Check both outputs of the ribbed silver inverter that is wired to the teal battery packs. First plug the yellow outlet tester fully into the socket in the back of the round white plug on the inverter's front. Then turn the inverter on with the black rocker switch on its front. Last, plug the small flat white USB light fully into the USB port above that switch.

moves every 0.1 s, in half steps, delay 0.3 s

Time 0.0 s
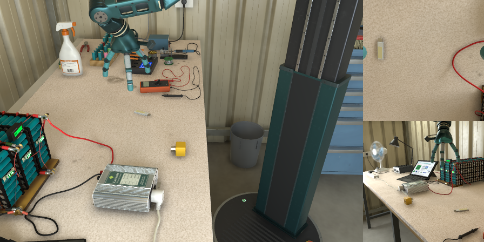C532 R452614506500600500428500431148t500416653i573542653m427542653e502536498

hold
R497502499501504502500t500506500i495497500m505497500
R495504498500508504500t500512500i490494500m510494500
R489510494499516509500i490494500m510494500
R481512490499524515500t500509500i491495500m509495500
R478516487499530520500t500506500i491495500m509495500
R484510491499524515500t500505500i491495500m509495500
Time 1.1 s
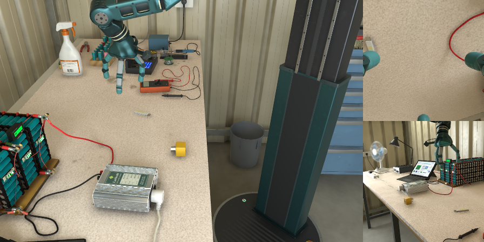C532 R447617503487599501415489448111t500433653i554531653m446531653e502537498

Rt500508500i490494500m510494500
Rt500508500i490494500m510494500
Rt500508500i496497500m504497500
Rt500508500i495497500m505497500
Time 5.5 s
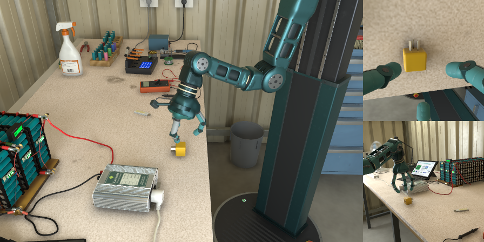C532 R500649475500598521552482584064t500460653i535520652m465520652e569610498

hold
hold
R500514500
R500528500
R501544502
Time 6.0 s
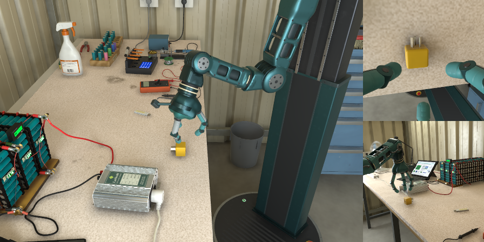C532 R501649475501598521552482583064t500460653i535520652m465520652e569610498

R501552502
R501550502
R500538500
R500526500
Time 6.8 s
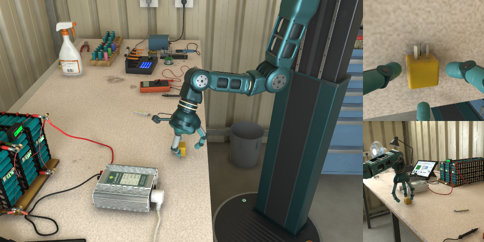C532 R501664475501598520552482583064t500460653i535520652m465520652e572610499

R500500500t500506500i495497500m505497500
Rt500511500i490494500m510494500
Rt500512500i490494500m510494500
Rt500512500i490494500m510494500
Rt500502499i497498499m503498499
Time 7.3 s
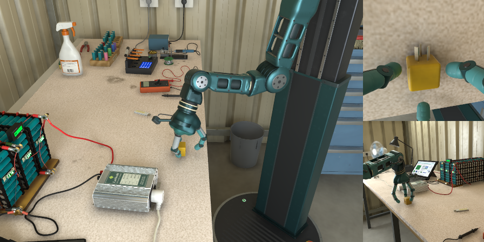C532 R501664475501598520552482584059t500463653i533519652m467519652e572610499

Rt500504498i493496497m505497498
Rt500507496i488493494m507496496
Ri490494496
R501500502496500501500t500511496i489494496m506496497
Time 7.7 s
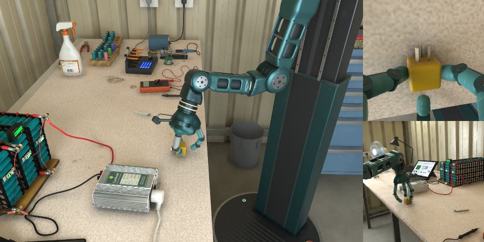C532 R501664475501598520552482584042t500471653i527516653m477513652e572610499

R500498504489500500500t500511497
R501496508478500500500m502499500
R501494513470500501500t500510497
R500494517465500503500
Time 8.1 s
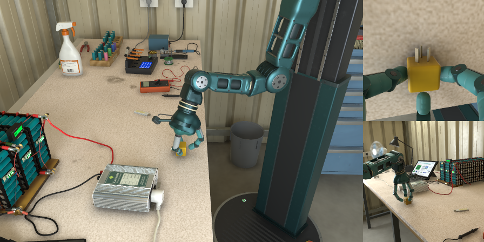C532 R501664475500598518552484584035t500471652i525515652m484509648e573610500

R500494517462500502500
R500496517462500502500
R502500516462500502500
R501500515462500502500
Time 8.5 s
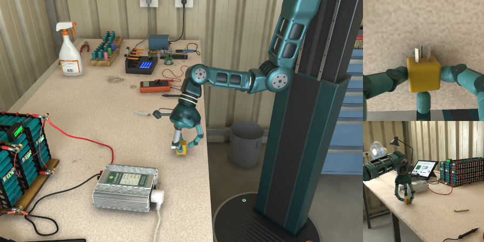C532 R501663478500600492552507585034t500471652i525515652m485509649e576611503

R499500515461500500500
R500502517463500499500
R500504517464500501500
R502504516464500501500
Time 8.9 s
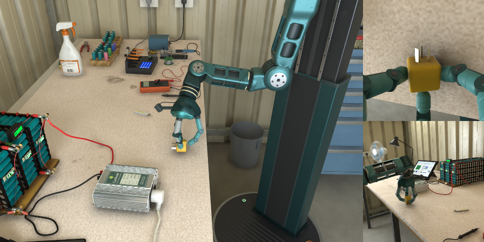C532 R501663480499595468552528581034t500471652i525515652m485509649e576611506

R499504515462500502500
R499506515462500502500
R499508515464500501500
R501508513468500500500
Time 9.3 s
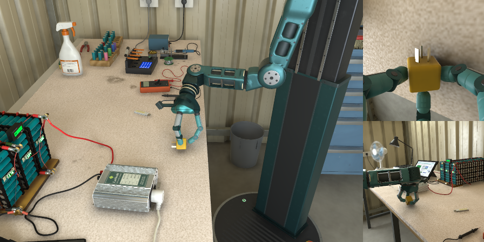C532 R501663483499581441552551568034t500471652i525515652m485509649e572610509

R502506510474500499500
R502504506485500499500
R501500502494500500500
hold
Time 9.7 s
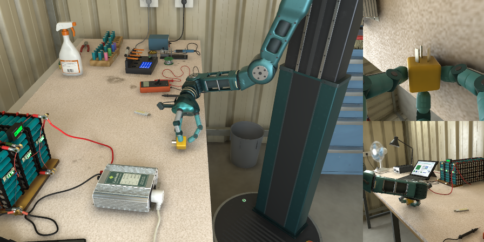C532 R501664485498564423552567554034t500471652i525515652m485509649e564608515

hold
R500502500t500507498i492495498
R501502502t500502499i497498499
R500500504t500499500i501500500
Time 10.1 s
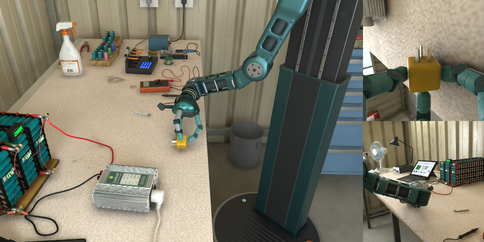C532 R501664486498562421551568552034t500471652i525515652m485509649e563608516

R500496506t500499500i501501500m499501500
R499494509t500499500i502501500m498501500
R502492510t500498500i502501500m497502501
R500490511t500495500i505503500m492505502
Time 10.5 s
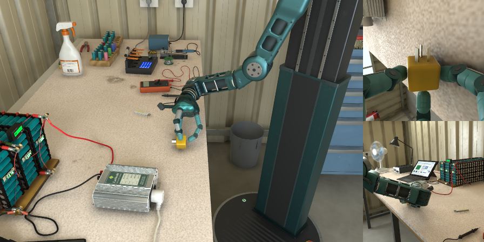C532 R501664486498562421552568552036t500469653i526515652m485509649e563607516

R501492508t500490500i510506500m484509503
R500494504509500501500i508505500m484509503
R500496500519500499500m487507502
R500500496527500498500
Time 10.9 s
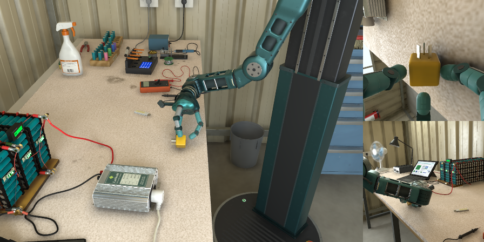C532 R501662488498562421552568552049t500464653i531518652m478513650e563607517

R501502491532500499500
R501502491534500500500m498501500
R499502492536500499500i499500500
R499504492536500499500
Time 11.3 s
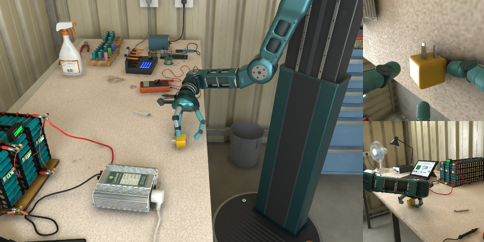C532 R501662488498577436552555565066t500459653i536521652m465520652e569609512

R499504492536500499500
R499504492536500499500
R499504492534500500500
R499504492534500500500
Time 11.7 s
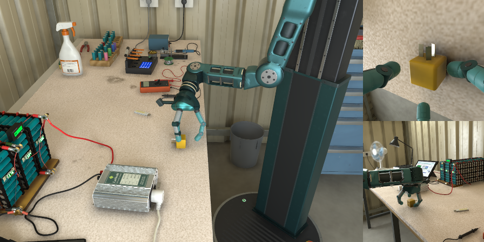C532 R501663487499590456552538576066t500459653i536521652m465520652e574611508

R499504492534500500500
R499502492528500500500
R500502494519500499500
R501502497510500498500
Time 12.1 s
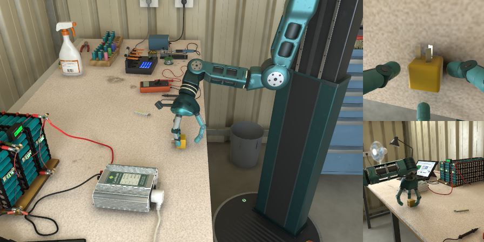C532 R501665486499599483552515584066t500459653i536521652m465520652e576611506

R500500500
hold
hold
R501500502
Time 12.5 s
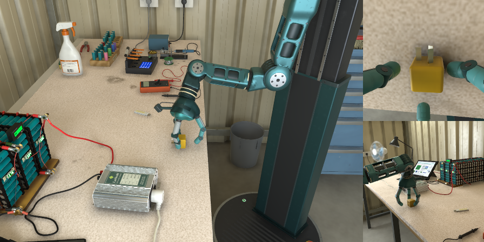C532 R501665486500599489552509585066t500459653i536521652m465520652e576611505

R500500504500498500500
R500500504501496502500
R500500504501496502500
hold
hold
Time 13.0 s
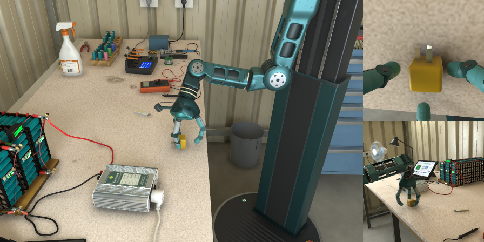C532 R501665486500599490551509585066t500459653i536521652m465520652e576611505

hold
Rt500506500i495497500m505497500
Rt500512500i490494500m509495500
Rt500513499i490494500m510494500
Rt500513499i490494500m510494500
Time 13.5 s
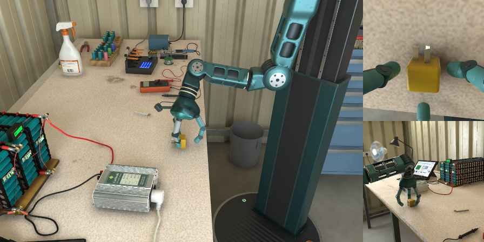C532 R501665487499599490550509586065t500459653i535520652m465520652e576611505

Rt500506500i496497500m506497500
Rt500499500i500500499m504498500
Rt500502499i497498499m501500500
R500500500t500512495i484491493m512493494
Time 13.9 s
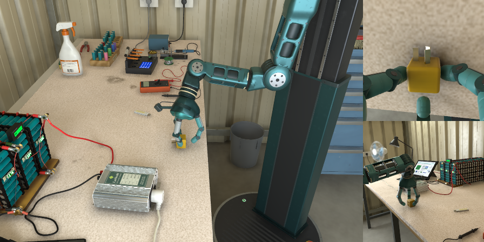C532 R501665487499599490550509586041t500472653i527516653m477513652e576611505

Rt500523490i472484486m524486486
Rt500529486i466480479m530483480
R500496500m520488486
R500490500m513492492
R500482489t500521490i472484485m506496497
